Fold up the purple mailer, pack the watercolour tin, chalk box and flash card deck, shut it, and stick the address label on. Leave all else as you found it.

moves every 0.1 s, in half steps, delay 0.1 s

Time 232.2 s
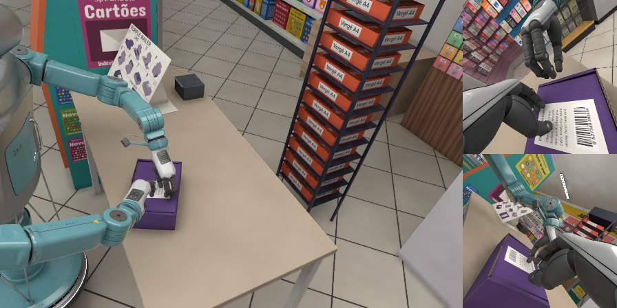C540 R460697417513585551521447582022t515528624i521565625m504565626e400642334 L471706439501600499439502579028t515474624i521431625m504431625e414668516

R472448404e423510449 L501434528500492502500t501488497i500508498m500505499
R478460425e438506465 L504434554501484504500t500505501i500498501m500500501
R491480465t500497500 L503462546
R499496494 L502488522500494502500t499509502
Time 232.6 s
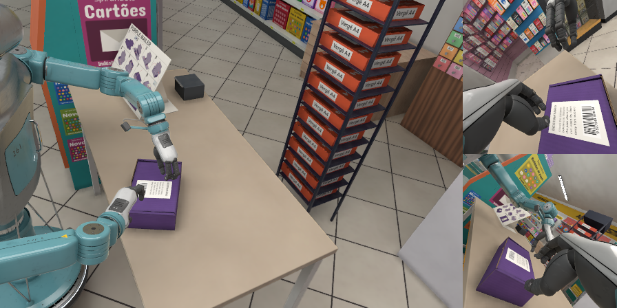C540 R455688401514585552521447582048t515516624i521579625m504579626e386643324 L471695444500600499434501575013t516465622i521438624m504435625e415662521

hold
R500502500
hold
L500500502
R500500500 L500492522500494502500
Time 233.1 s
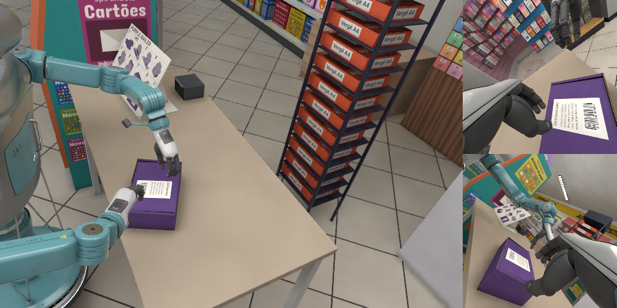C540 R455687400513585552521447582050t515514625i521579625m504579626e385643324 L471693447499600499432500573026t515473624i521433625m504433626e415661523

R500498498 L500480553501486504500
L501470581501478506500
L502464599501474508500
L504460607501472508500
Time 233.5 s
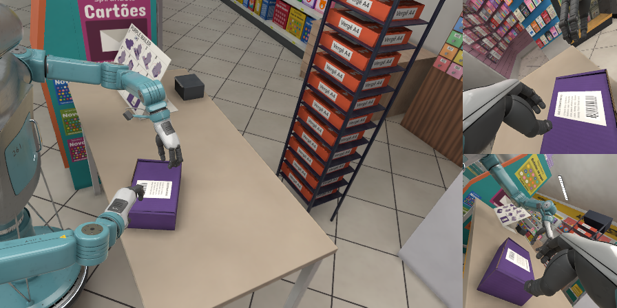C540 R455687400513585552521447582050t515514625i521579625m504579626e385643324 L471690457497600499426498567026t515474624i521433625m504433626e414660530

L504460609501470508500
L504462607501470508500e479474559
L504462607502470510500e476470555
L504460607502470510500
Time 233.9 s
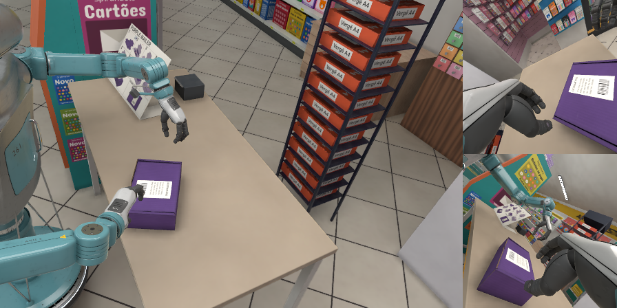C540 R455687400513585552521447582050t515514625i521579625m504579626e385643324 L472682479492600499413493550026t515474624i521433625m504433626e410656543

L504460609501470508500
L504460609501470508500
L504460609502470510500
L504460607502470510500
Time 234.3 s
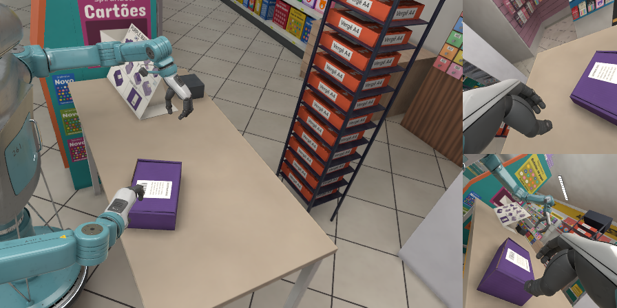C540 R455687400513585552521447582050t515514625i521579625m504579626e385643324 L473673502486599497405487529026t515474624i521433625m504433626e405650553

L504460609501470508500
L502462609503470507500
L502462609503470507500
L500464608501470508500e483466515
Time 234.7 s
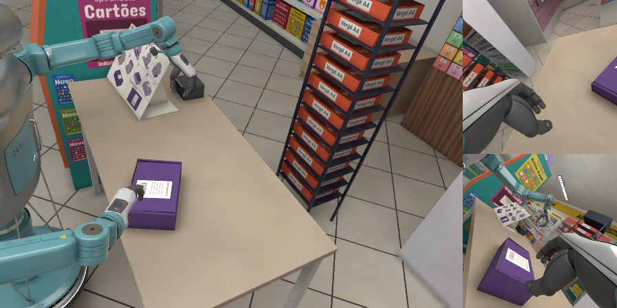C540 R455687400513585552521447582050t515514625i521579625m504579626e385643324 L473665525481598494402481508026t515474624i521433625m504433626e401645558

L496466609501470508500
L489472612501470508500
L480478612503470507500
L474484611503468507500
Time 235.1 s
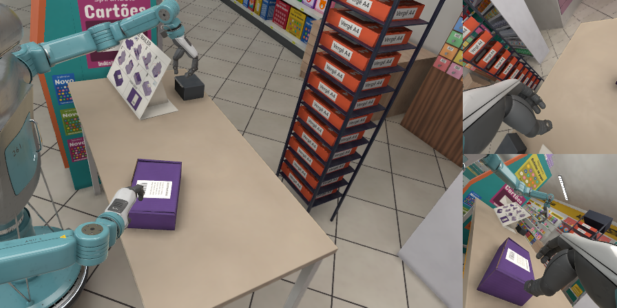C540 R455687400513585552521447582050t515514625i521579625m504579626e385643324 L472657548477597490404475487026t515474624i521433625m504433626e398639561

L468490610502468510500
L462498609502470510500
L455502608503470507500
L453504605503470507500
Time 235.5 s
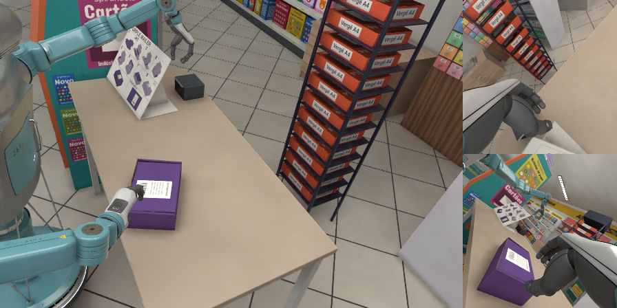C540 R455687400513585552521447582050t515514625i521579625m504579626e385643324 L465655571473595485411469465026t515474624i521433625m504433626e394635564

L450506603501472508500
L463506572501480506500
L484504532
hold
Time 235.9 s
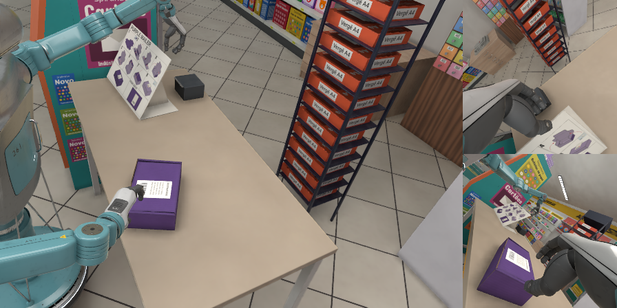C540 R455687400513585552521447582050t515514625i521579625m504579626e385643324 L456656590472594481421466449026t515474624i521433625m504433626e389634568

L502500500
hold
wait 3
R498500500 L502500498
hold
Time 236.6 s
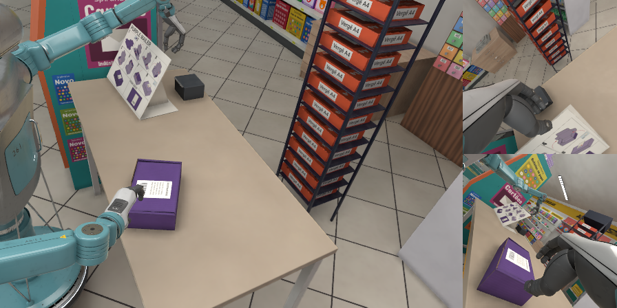C540 R455687400513585552521447582050t515514625i521579625m504579626e385643324 L456656592472594481422466448026t515474624i521433625m504433626e389634568

L500500498
hold
hold
hold
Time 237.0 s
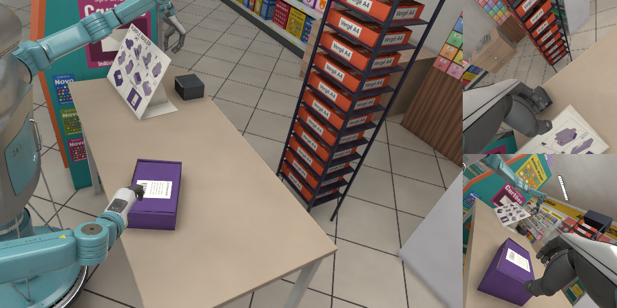C540 R455687400513585552521447582050t515514625i521579625m504579626e385643324 L456656591472594481422466448026t515474624i521433625m504433626e389634568

L489518498t500496500i500504500m500504500e479514520
L479536496500498500500t500495499i500503499m500502499e462530536
R498500500 L474546493t500497500i500502500m500502500e458536538
L480542490t500497500i500502500m500501500
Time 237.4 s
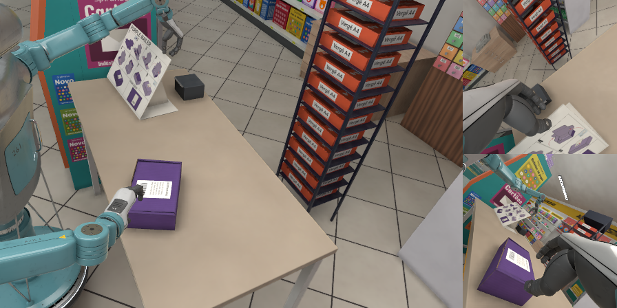C540 R455687400513585552521447582050t515514625i521579625m504579626e385643324 L453661591472594481422466447019t515470624i521436625m504436625e385637572

L488526490t501494498i500505499m500503499
L495508497t500499500i500501500m500501500
Lt500502500
Lt499504501
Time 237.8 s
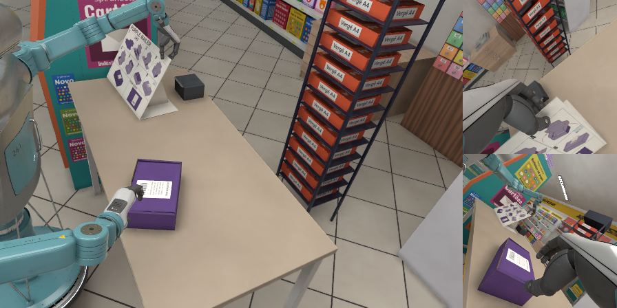C540 R455687400513585552521447582050t515514625i521579625m504579626e385643324 L451665589472594481422466447014t516467623i521438625m504437625e380642576

hold
Lt500497500i500505500m500505500
Lt500496500
Lt500496500i500505500m500505500
Lt500496500i500505500m500505500
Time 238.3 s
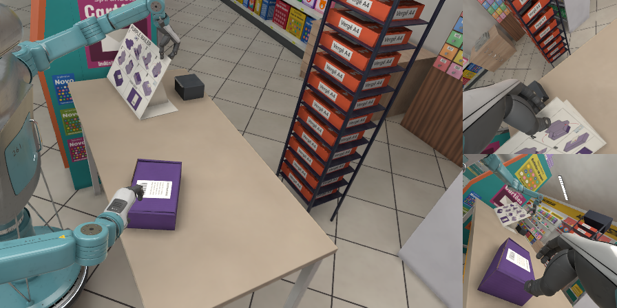C540 R455687400513585552521447582050t515514625i521579625m504579626e385643324 L451665589472594481422466447012t515467624i521441625m504440625e380642576

Li500505500m500505500
Lt500497500i500506500m500505500
Lt500496500i500505500m500505500
Lt500499500i500501500m500501500
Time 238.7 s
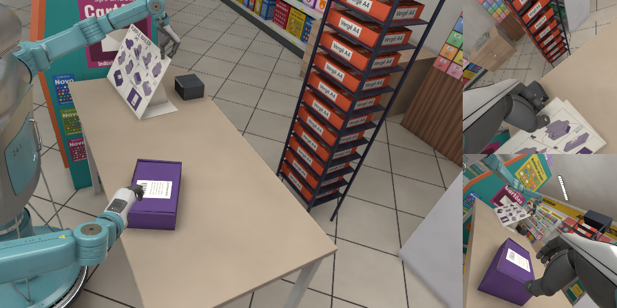C540 R455687400513585552521447582050t515514625i521579625m504579626e385643324 L451665589472594481422466447004t515464624i521446626m504445626e380642576

L504500487500502500500t501494498i499505498m500502499
L509500462500506500500t501487495i499508496m500503497
L516500442500508500500t502483493i499511494m500505496
L517500438500508500500
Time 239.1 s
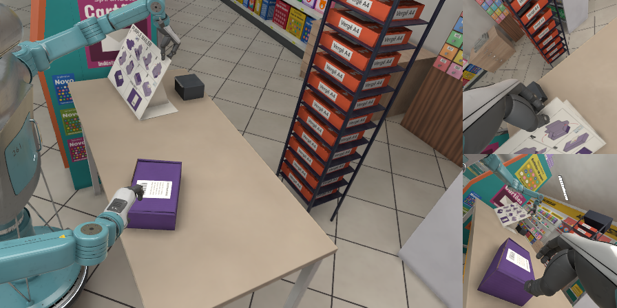C540 R455687400513585551521447582050t515514625i521579625m504579626e385643324 L451665586472594481421466449000t515462624i521448625m504448625e381642576

L517500438500508500500t502484494i499512495m500507497
L517500440500510500500
L517500438500510500500
L517500438500508500500
